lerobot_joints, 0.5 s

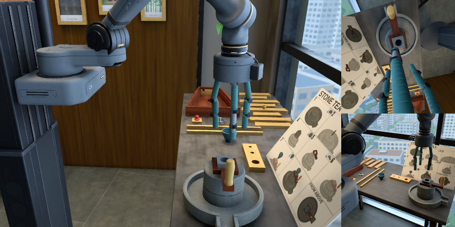R joints -5 31 38 92 -14 58 18, 589 -166 212, 3 1 -100, -88 -48 -3, 76. Torso joints 824. Base. Camera 480 -914 545, -7 93 -37, 100 7 0
{"j1.pos": -4.7, "j2.pos": 31.3, "j3.pos": 37.6, "j4.pos": 91.6, "j5.pos": -13.6, "j6.pos": 57.7, "j7.pos": 18.2, "grip.pos": 59, "t1.pos": 823.7, "forward.pos": 0.0, "left.pos": 0.0, "turn_left.pos": 0.0}

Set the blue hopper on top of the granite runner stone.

{"j1.pos": -16.0, "j2.pos": 30.2, "j3.pos": 40.1, "j4.pos": 96.1, "j5.pos": -11.7, "j6.pos": 49.8, "j7.pos": 33.2, "grip.pos": 59, "t1.pos": 823.7, "forward.pos": 0.0, "left.pos": 0.1, "turn_left.pos": 0.0}
